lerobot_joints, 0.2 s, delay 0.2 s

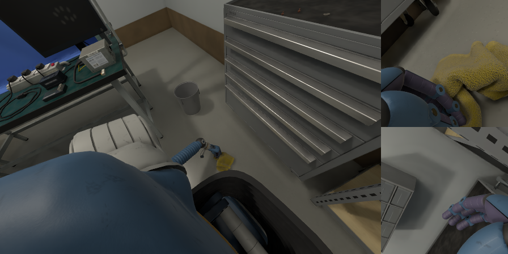R joints 116 42 -53 140 -135 90 2, 563 -26 1242, 57 80 15, 79 -50 -36, 116, tips 15 -27 139, 23 111 142, 6 111 142, -11 111 137. L joints -2 18 10 77 72 -51 -82, 402 432 22, 0 -13 -99, -76 64 -8, 3, tips 15 -24 144, 26 -40 142, 7 -44 143, -10 -42 138. Torso joints 137. Head 54 46. Camera 156 66 1150, 19 57 -80, 78 -58 -23
{"right_j1.pos": 115.7, "right_j2.pos": 41.5, "right_j3.pos": -52.9, "right_j4.pos": 139.7, "right_j5.pos": -134.5, "right_j6.pos": 89.8, "right_j7.pos": 1.8, "right_grip.pos": 100, "right_thumb_x.pos": 15.0, "right_thumb_y.pos": -27.0, "right_thumb_z.pos": 138.7, "right_index_x.pos": 23.0, "right_index_y.pos": 110.7, "right_index_z.pos": 142.2, "right_middle_x.pos": 6.1, "right_middle_y.pos": 110.9, "right_middle_z.pos": 142.1, "right_ring_x.pos": -10.6, "right_ring_y.pos": 111.5, "right_ring_z.pos": 137.5, "left_j1.pos": -2.4, "left_j2.pos": 18.1, "left_j3.pos": 9.6, "left_j4.pos": 76.7, "left_j5.pos": 72.1, "left_j6.pos": -51.0, "left_j7.pos": -81.6, "left_grip.pos": 3, "left_thumb_x.pos": 15.4, "left_thumb_y.pos": -23.7, "left_thumb_z.pos": 144.4, "left_index_x.pos": 26.1, "left_index_y.pos": -40.5, "left_index_z.pos": 141.6, "left_middle_x.pos": 7.2, "left_middle_y.pos": -43.9, "left_middle_z.pos": 143.0, "left_ring_x.pos": -10.3, "left_ring_y.pos": -41.8, "left_ring_z.pos": 137.6, "t1.pos": 137.2, "pan.pos": 54.3, "tilt.pos": 45.7}

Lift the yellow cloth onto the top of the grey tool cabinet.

{"right_j1.pos": 115.8, "right_j2.pos": 41.5, "right_j3.pos": -52.8, "right_j4.pos": 139.7, "right_j5.pos": -134.5, "right_j6.pos": 89.8, "right_j7.pos": 1.8, "right_grip.pos": 100, "right_thumb_x.pos": 15.0, "right_thumb_y.pos": -27.0, "right_thumb_z.pos": 138.7, "right_index_x.pos": 23.1, "right_index_y.pos": 110.7, "right_index_z.pos": 142.2, "right_middle_x.pos": 6.1, "right_middle_y.pos": 110.9, "right_middle_z.pos": 142.1, "right_ring_x.pos": -10.6, "right_ring_y.pos": 111.5, "right_ring_z.pos": 137.5, "left_j1.pos": -5.4, "left_j2.pos": 19.9, "left_j3.pos": 10.1, "left_j4.pos": 85.0, "left_j5.pos": 70.6, "left_j6.pos": -53.0, "left_j7.pos": -75.3, "left_grip.pos": 0, "left_thumb_x.pos": 16.4, "left_thumb_y.pos": -56.6, "left_thumb_z.pos": 140.7, "left_index_x.pos": 18.9, "left_index_y.pos": -28.5, "left_index_z.pos": 134.6, "left_middle_x.pos": 5.6, "left_middle_y.pos": -33.7, "left_middle_z.pos": 137.2, "left_ring_x.pos": -10.3, "left_ring_y.pos": -42.4, "left_ring_z.pos": 137.5, "t1.pos": 137.2, "pan.pos": 54.3, "tilt.pos": 45.7}
